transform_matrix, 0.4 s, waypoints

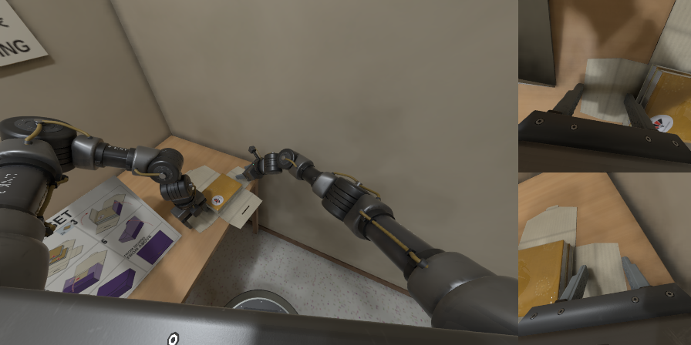R 667 125 837, 32 67 -66, 88 -46 -4, 61. L 422 272 834, 3 -2 -100, 86 -51 3, 74. Camera 128 6 1464, 65 5 -75, 7 -100 0
right matrix: 0.334 0.885 0.325 0.667 0.576 -0.465 0.673 0.125 0.746 -0.038 -0.665 0.837; gripper: 0.061
left matrix: 0.511 0.859 0.029 0.422 0.860 -0.511 -0.017 0.272 0.000 0.034 -0.999 0.834; gripper: 0.074

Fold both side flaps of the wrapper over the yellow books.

right matrix: 0.336 0.886 0.319 0.662 0.576 -0.461 0.675 0.129 0.745 -0.044 -0.665 0.843; gripper: 0.060
left matrix: 0.509 0.860 0.035 0.427 0.860 -0.509 -0.022 0.269 -0.001 0.042 -0.999 0.839
